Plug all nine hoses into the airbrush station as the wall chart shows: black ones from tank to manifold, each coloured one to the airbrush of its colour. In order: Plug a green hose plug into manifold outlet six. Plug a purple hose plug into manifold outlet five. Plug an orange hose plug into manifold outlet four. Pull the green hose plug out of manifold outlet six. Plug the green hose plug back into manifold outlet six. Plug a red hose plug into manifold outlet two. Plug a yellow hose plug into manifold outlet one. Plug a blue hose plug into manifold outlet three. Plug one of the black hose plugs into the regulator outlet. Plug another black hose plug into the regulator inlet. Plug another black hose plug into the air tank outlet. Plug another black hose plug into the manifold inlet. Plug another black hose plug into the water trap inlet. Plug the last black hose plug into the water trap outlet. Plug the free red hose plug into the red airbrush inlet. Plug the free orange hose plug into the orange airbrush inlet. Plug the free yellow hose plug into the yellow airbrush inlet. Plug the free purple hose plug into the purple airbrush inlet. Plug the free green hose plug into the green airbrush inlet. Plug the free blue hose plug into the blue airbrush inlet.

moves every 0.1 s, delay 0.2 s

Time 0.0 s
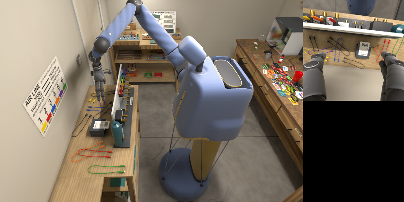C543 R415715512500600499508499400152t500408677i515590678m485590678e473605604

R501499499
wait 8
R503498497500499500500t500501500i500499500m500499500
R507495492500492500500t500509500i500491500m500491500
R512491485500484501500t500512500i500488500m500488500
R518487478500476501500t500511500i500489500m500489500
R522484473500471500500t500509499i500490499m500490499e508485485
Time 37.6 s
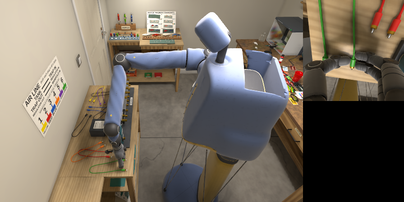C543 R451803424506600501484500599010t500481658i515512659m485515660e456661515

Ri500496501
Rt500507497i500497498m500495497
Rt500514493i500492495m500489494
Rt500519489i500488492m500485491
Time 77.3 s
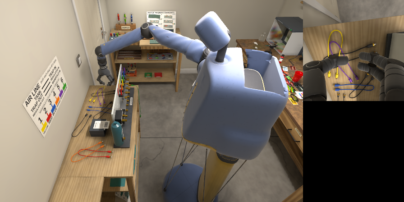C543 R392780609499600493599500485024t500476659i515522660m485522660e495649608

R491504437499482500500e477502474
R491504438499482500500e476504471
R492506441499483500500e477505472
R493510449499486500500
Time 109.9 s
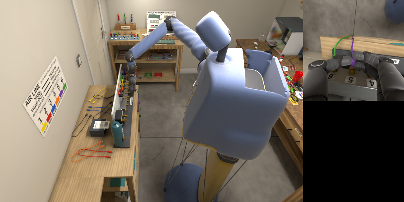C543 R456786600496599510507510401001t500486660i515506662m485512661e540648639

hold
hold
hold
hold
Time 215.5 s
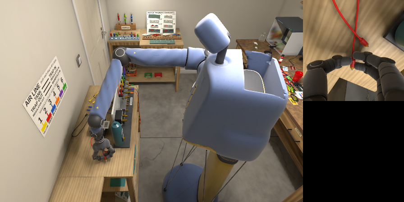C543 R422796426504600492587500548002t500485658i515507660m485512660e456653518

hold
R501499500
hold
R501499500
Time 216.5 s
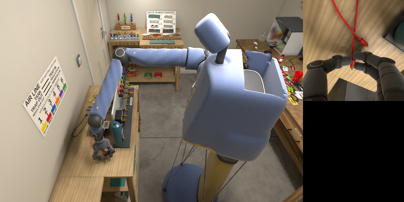C543 R422796426504600492587500549002t500485658i515507660m485512660e456653518

hold
hold
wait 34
R501497499
R501488499
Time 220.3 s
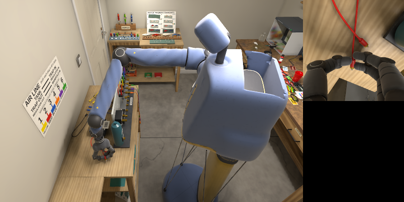C543 R422796426504600492587500549002t500485658i515507660m485512660e456653518

R501475499
R502458499
R502444498e503464505
R503433498t500514492i500487493m500489494e505456505
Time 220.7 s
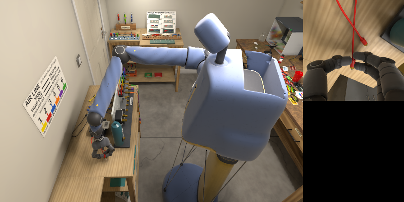C543 R422789426504600492587500549002t500485658i515507660m485512660e456650519

R505427496t500516491i500486492m500487493e507453505
R507424495t500517489i500485491m500486492e509453505
R507424495t500518488i500484490m500485491e511453504
R507424496
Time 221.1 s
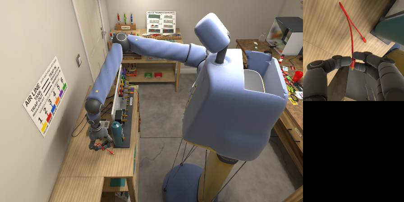C543 R424761425503600492587501549002t500485658i515507661m485512660e459632523

R506427496
R505435496
R503447496501502499500
R498460496501512499500
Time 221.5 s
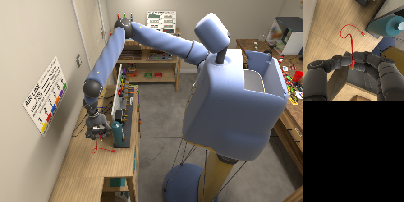C543 R426730424503600491587501549002t500485658i515507660m485512660e464612526

R494470496500523499500e503492500
R491471496500533499500
R490468497500540500500e505488499
R490468498500541500500e508480496
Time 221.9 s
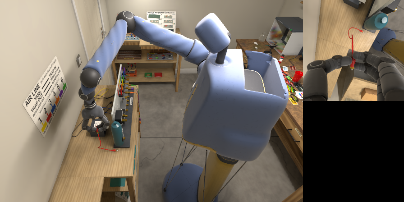C543 R425714423502600491596501528002t500485658i515507660m485512660e467603527

R492470499500537500500e507483496
R494477500501528500500e506485496
R496484501501520500500e507484494
R496488500500514500500e506488496
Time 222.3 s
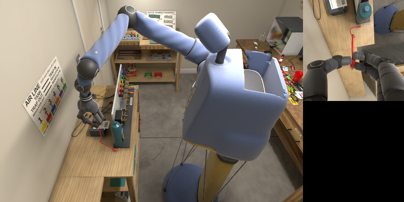C543 R421703423498600491597500477002t500485658i515507660m485512660e470596527

R498491500500511500500e502496499
R498492501500509500500t500517489i500485491m500486492e500500501
R499492501500509500500t500514492i500488493m500489494e500500501
R499492501500509501500
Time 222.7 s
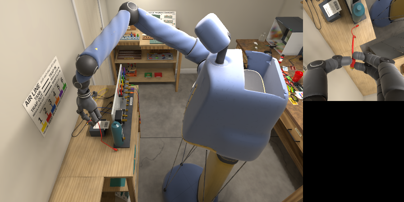C543 R419697423496600492588500453002t500485658i515507660m485512660e473591525

R499491500500509501500
R499492500500509501500e501498500
R499492500499509500500e504493499
R499492500499509500500e505490499
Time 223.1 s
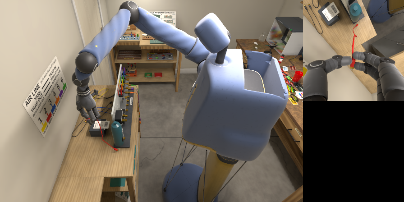C543 R418694424494599492581500442002t500485659i515507661m485512660e473590526

R499491501500509501500e505491498
R500491501500509501500e503495499
R500493501500509501500e501499501
R499492501499509500500e500500502
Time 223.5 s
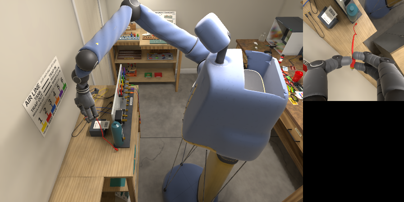C543 R417691425492599492573501431002t500485659i515507661m485512660e475586526

R499492501499510500500
R499489502500512501500
R499486502500516502500i500487492m500488493e506489497
R498480504499523502500e511481496
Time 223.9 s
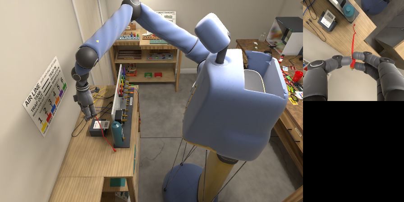C543 R416688426490599492562500422002t500485659i515507661m485512660e476585527

R498475506499529502500t500516490i500486492m500487493e511481496
R499475507500530502500t500518489i500485491m500485492e513479493
R500478506500527502500t500519488i500484490e513480491
R500483504500520502500m500484491e509486493
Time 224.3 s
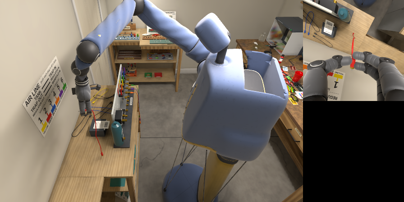C543 R415679428485599495531500405002t500485659i515506661m485512660e480578526

R500488503500514501500e507489494
R500494501500507501500e504493494
hold
Rt500516490i500486491m500486492
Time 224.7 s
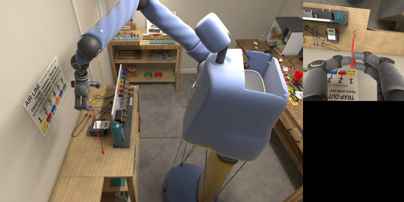C543 R414673431483598499504500400001t500486659i515506661m485512661e485570524

Rt500514492i500487493m500488494
hold
hold
hold
